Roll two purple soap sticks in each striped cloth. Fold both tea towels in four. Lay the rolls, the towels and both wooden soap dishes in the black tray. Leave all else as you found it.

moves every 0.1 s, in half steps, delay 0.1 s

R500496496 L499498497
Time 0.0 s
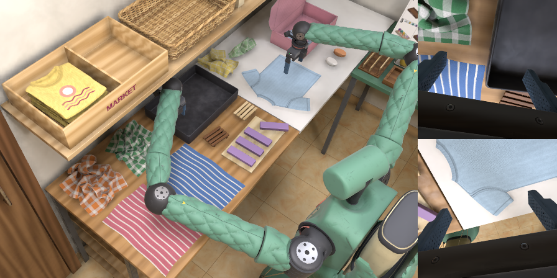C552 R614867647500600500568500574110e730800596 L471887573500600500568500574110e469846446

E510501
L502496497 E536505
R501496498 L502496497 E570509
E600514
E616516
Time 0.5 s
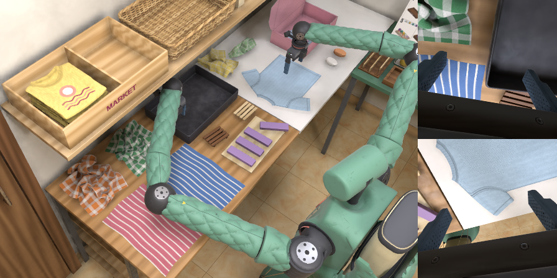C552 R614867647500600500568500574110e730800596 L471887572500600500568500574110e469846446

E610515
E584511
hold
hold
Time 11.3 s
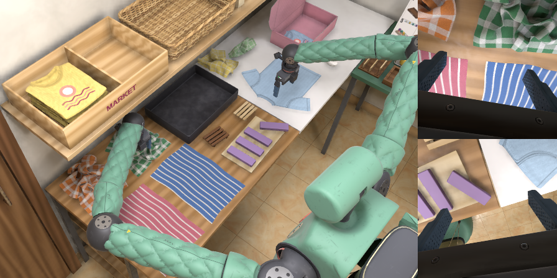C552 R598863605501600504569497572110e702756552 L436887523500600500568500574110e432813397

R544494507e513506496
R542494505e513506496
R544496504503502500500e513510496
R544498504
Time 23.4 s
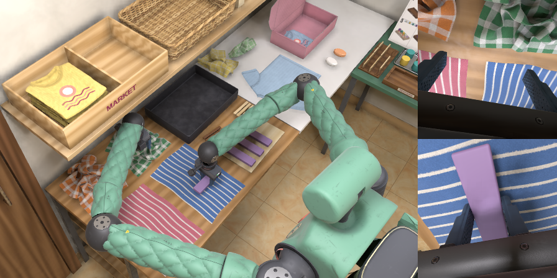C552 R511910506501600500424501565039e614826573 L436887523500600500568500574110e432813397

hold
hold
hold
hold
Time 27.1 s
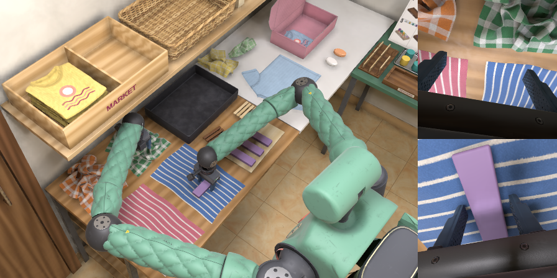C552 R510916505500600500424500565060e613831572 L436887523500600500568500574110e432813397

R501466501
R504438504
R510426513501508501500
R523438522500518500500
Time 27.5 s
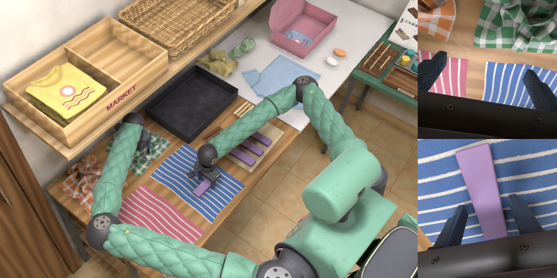C552 R511911506500600500424500565060e614828573 L436887523500600500568500574110e432813397

R546454545500526500500e561474515
R563464564500532500500
R569478570500536500500
R562490563500536500500
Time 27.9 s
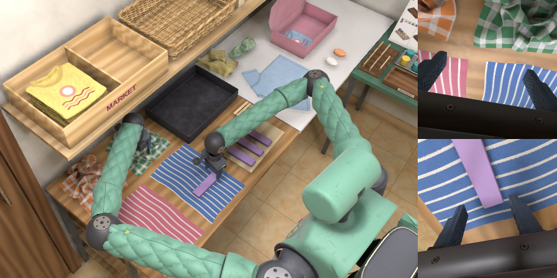C552 R519901515500600500436500577060e627822576 L436887523500600500568500574110e432813397

R554498556500536500500
R550498555500536500500
R549498553500536500500e562494499
R549496550501536499500
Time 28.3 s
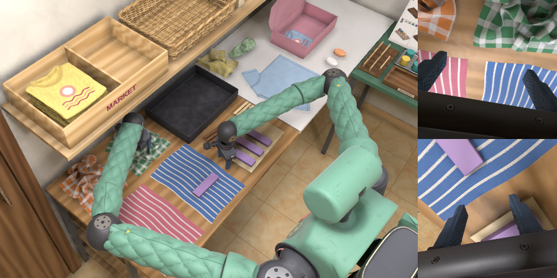C552 R530900527500600500458500591060e645822576 L436887523500600500568500574110e432813397

R550496552501536499500
R552498550500536500500
R549498550500536500500
R547496549500536500500
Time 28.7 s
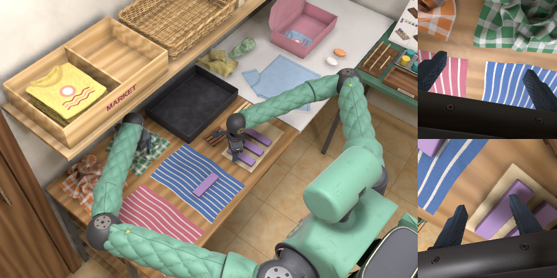C552 R541900538500600500482500598060e659820576 L436887523500600500568500574110e432813397

R546496548500536500500
R544498546501536499500e544494492
R544498546501536499500e541490492
R544496546500536500500
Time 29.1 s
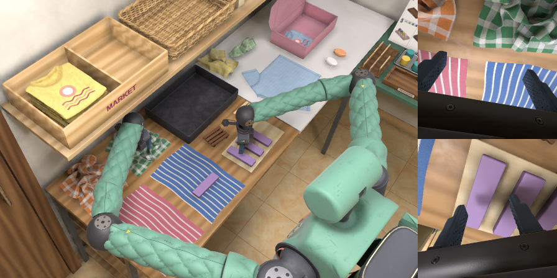C552 R550900549500600500507500600060e672819573 L436887523500600500568500574110e432813397

R544496546500536500500
R544496546500536500500
R544498543500536500500
R544498543501536499500
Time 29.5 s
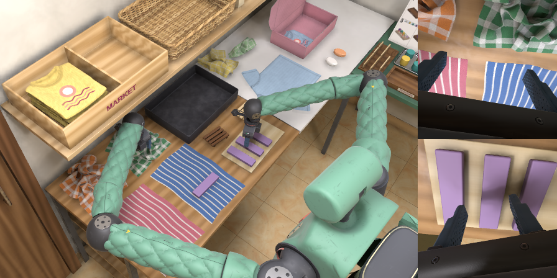C552 R559900559500600500533500595060e682817571 L436887523500600500568500574110e432813397

R542500543501532499500
R540506545500526500500
R540522542500518500500
R537534536500514500500
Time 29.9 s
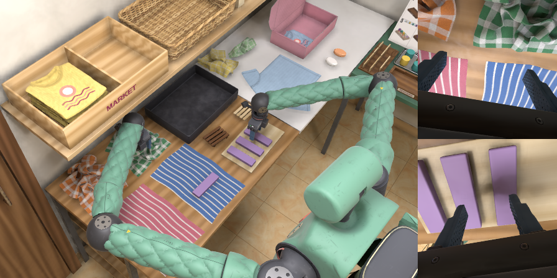C552 R568901568500600500553500585060e691817568 L436887523500600500568500574110e432813397

R524528521
R510510507
hold
hold
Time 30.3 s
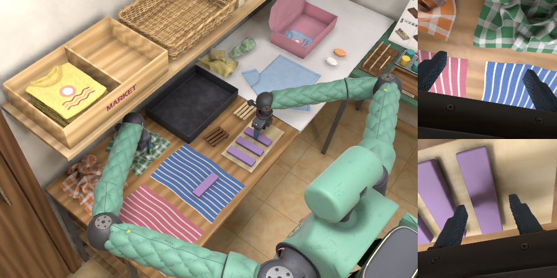C552 R573906574500600500558500581060e695817566 L436887523500600500568500574110e432813397

hold
hold
hold
R499496499
hold
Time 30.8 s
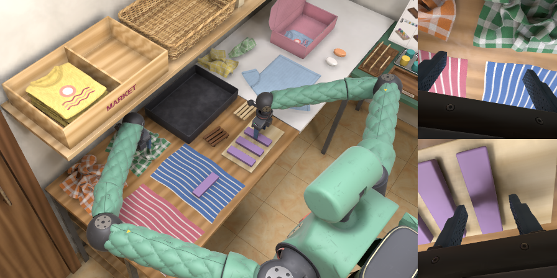C552 R573906574500600500558500581060e695817566 L436887523500600500568500574110e432813397

hold
hold
R501512496e482502507
R500526494
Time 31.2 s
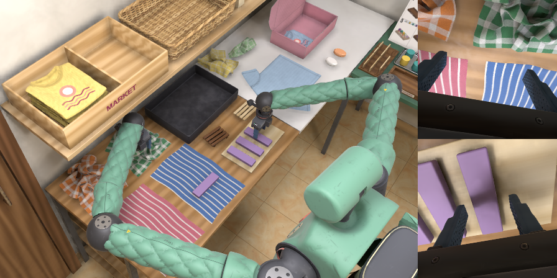C552 R573906574500600500558500581060e695817566 L436887523500600500568500574110e432813397

R500534494503502500500
R500532494
R501518496
hold
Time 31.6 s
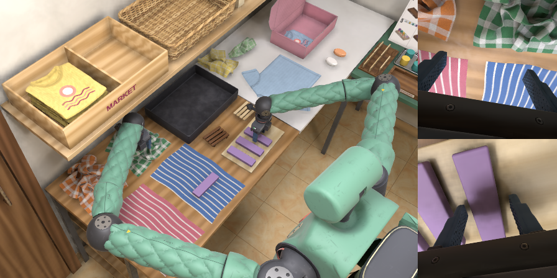C552 R572913573500600501559499581060e693819567 L436887523500600500568500574110e432814397

R503498497
hold
hold
hold
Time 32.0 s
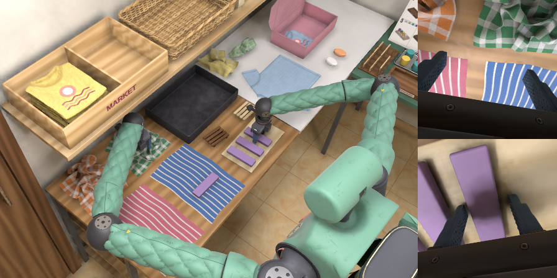C552 R573914573500600501559499581060e693819567 L436887523500600500568500574110e432813397

R500496497500500500470
hold
hold
hold
hold
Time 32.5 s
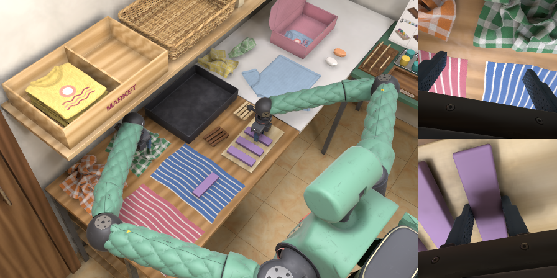C552 R573914573500600501559499581039e693819567 L436887523500600500568500574110e432814397

hold
R497464497
R494434494500498500500
R490430490500492500500
R486448480500484500500
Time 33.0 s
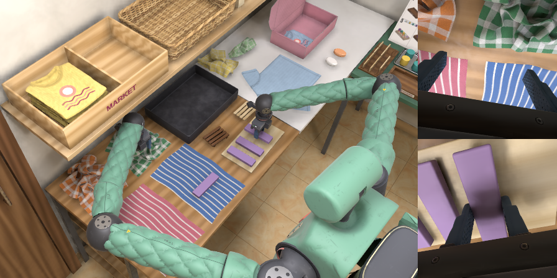C552 R572906573500600501558499581039e694818566 L436887523500600500568500574110e432813397

R468464466500474500500
R454470452500468500500e449500520
R447480443500464500500e438502523
R447484440499464501500e434502522
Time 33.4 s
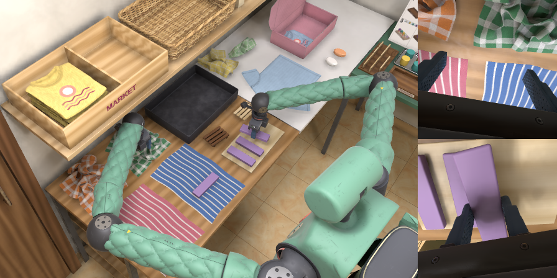C552 R565899566500600500542500591039e690816568 L436887523500600500568500574110e432814397

R451490444497464500500e437512519
R453492445500464500500e434510519
R455498445500464500500
R454498447500464500500
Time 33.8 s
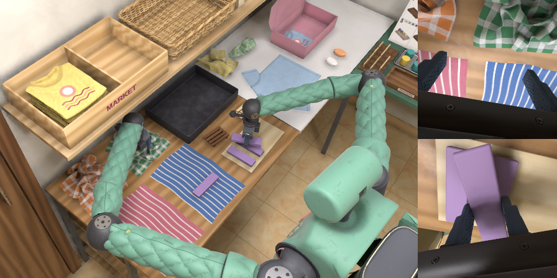C552 R555898555500600500518500598039e679817572 L436887523500600500568500574110e432813397

R453496448500464500500
R455496448500464500500
R457496450500464500500
R455496448500466500500
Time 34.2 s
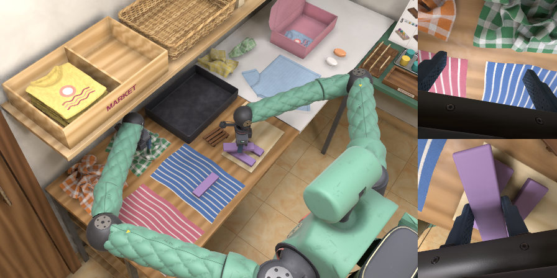C552 R546899544500600500491501600039e667819574 L436887523500600500568500574110e432814397

R456498448501466501500e425508508
R454498447501464501500e425504508
R456498448500464500500
R456498448500464500500
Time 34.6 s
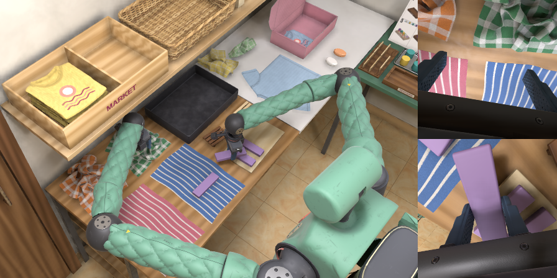C552 R536899534500600500467500594039e655820576 L436887523500600500568500574110e432813397

R456498448500464500500
R457498450499466501500
R457498450499464501500
R457498450500464500500e425504497
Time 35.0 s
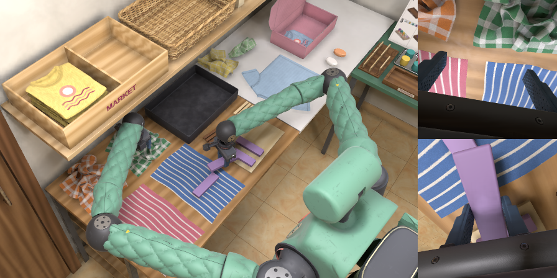C552 R527899524500600499444500583039e642821577 L436887523500600500568500574110e432813397

R457498450500466500500e424500495
R458502451500470500500
R460514452500478500500
R460522452501488501500
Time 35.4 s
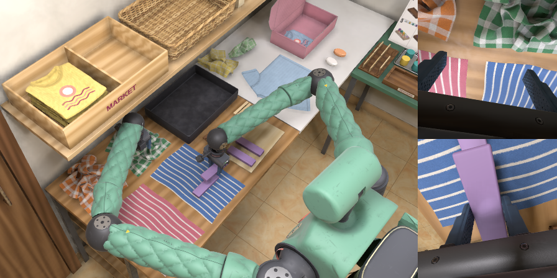C552 R519900515500600499427501568039e628822576 L436887523500600500568500574110e432813397

R461534454501494501500
R464538457500496500500
R476526471
hold
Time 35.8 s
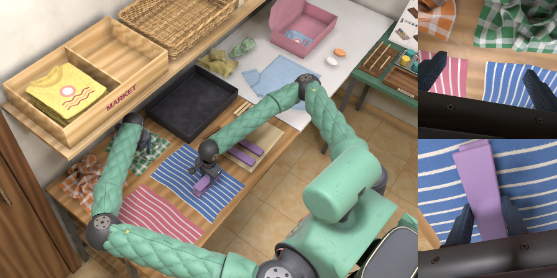C552 R511908506500600499423501564039e616827573 L436887523500600500568500574110e432813397

hold
hold
hold
hold
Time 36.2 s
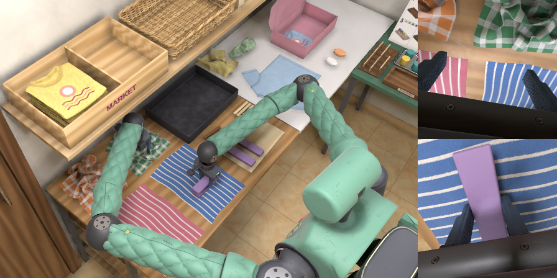C552 R510908506500600499424500564039e614828573 L436887523500600500568500574110e432813397

R501498499
R503498500
hold
R501496499
hold
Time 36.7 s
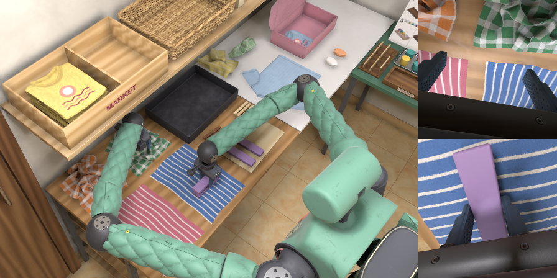C552 R510908506500600499424501564039e614828573 L436887523500600500568500574110e432813397

hold
R500502497
R500506497
R500510497
R500508497
